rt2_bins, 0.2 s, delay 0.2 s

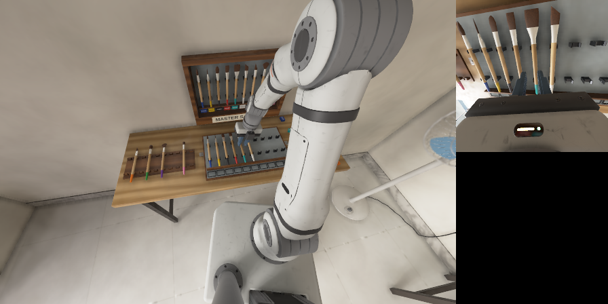R 446 119 64, -4 17 -98, 24 -95 -18, 22. Base. Camera -6 155 655, 55 4 -83, 8 -100 0

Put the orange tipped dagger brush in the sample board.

0 118 165 128 125 128 128 203 128 128 128
